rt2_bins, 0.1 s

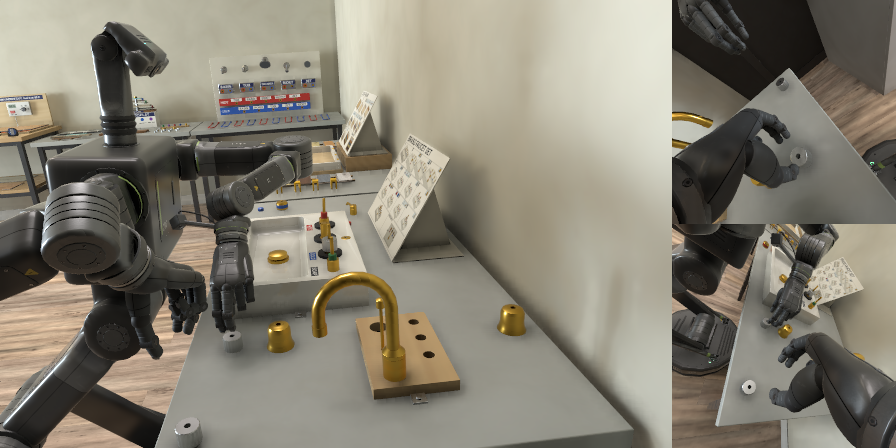R 177 -423 178, 1 1 -100, 39 92 1, 42, tips 15 18 124, 24 76 125, 6 76 125, -10 40 66, -22 39 60. L 216 -191 68, 0 -1 -100, 1 100 -1, 42, tips 15 -18 124, 24 -76 125, 7 -75 125, -10 -40 66, -22 -39 59. Base. Camera 367 -1003 519, 7 94 -33, 99 -10 -6

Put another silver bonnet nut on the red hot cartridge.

0 128 128 128 128 128 128 143 128 128 128 128 128 128 128 128 128 128 128 128 128 128 128 128 128 121 128 128 129 145 128 128 128 128 128 128 128 128 128 128 128 128 128 128 128 128 128 128
